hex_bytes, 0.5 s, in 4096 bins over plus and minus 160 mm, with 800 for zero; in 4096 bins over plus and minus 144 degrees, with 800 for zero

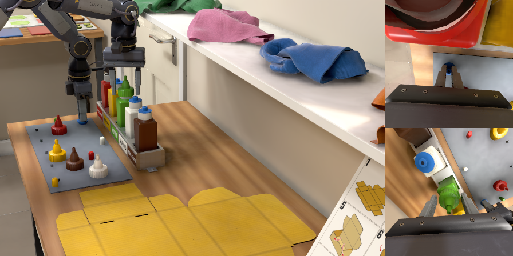R -185 528 1592, 0 100 -1, -100 0 3, 56. L -335 650 1705, 0 100 0, 37 0 -93, 12. Base. Camera 678, 0 37 93, 100 0 0

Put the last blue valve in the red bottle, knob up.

8017FD7FB8007FF47F7DB800800800800800800FFF800800800
